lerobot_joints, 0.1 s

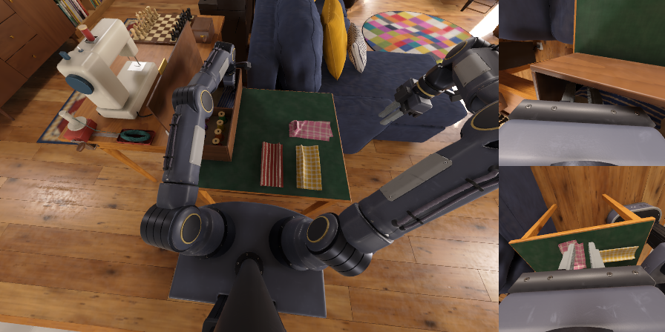R joints 25 30 0 63 -7 83 -110, 503 -442 183, 1 21 -98, -100 7 0, 26. L joints -5 76 -2 22 -21 61 98, 782 170 55, 38 0 -93, -93 -1 -38, 20. Torso joints 403. Base. Head 6 64. Camera 35 5 655, 43 4 -90, 10 -99 0
{"right_j1.pos": 24.7, "right_j2.pos": 30.3, "right_j3.pos": -0.3, "right_j4.pos": 62.6, "right_j5.pos": -7.0, "right_j6.pos": 82.8, "right_j7.pos": -110.3, "right_grip.pos": 23, "left_j1.pos": -4.5, "left_j2.pos": 76.1, "left_j3.pos": -2.2, "left_j4.pos": 22.1, "left_j5.pos": -20.6, "left_j6.pos": 61.5, "left_j7.pos": 97.9, "left_grip.pos": 18, "t1.pos": 403.0, "forward.pos": 0.0, "left.pos": 0.0, "turn_left.pos": 0.0, "pan.pos": 5.8, "tilt.pos": 64.3}

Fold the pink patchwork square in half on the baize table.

{"right_j1.pos": 24.7, "right_j2.pos": 30.3, "right_j3.pos": -0.3, "right_j4.pos": 62.6, "right_j5.pos": -7.0, "right_j6.pos": 82.8, "right_j7.pos": -110.3, "right_grip.pos": 23, "left_j1.pos": -5.1, "left_j2.pos": 72.3, "left_j3.pos": -2.4, "left_j4.pos": 25.2, "left_j5.pos": -20.5, "left_j6.pos": 62.4, "left_j7.pos": 97.9, "left_grip.pos": 18, "t1.pos": 403.0, "forward.pos": 0.1, "left.pos": 0.0, "turn_left.pos": 0.0, "pan.pos": 5.8, "tilt.pos": 64.3}
